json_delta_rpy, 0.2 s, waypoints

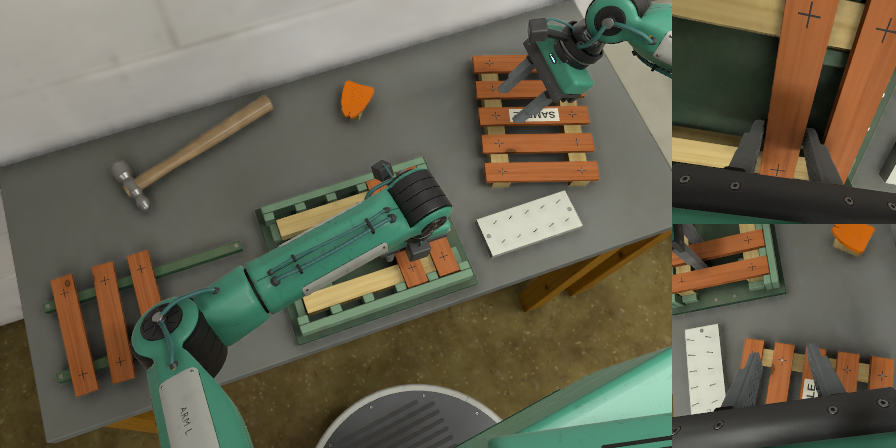R 550 -373 153, 7 49 -87, 99 -14 0, 48. L 438 -119 36, -1 0 -100, -14 -99 0, 42. Base. Camera 198 132 1060, 30 -16 -94, -45 -89 0

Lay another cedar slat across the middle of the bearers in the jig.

{"right": {"position": {"x": 0.2, "y": 0.1, "z": 0.2}}, "left": {"position": {"x": 0.6, "y": 0.4, "z": 12.0}, "grip": 0.45}, "base": {"forward": 0.0, "left": 0.1, "turn_left": 0.0}}
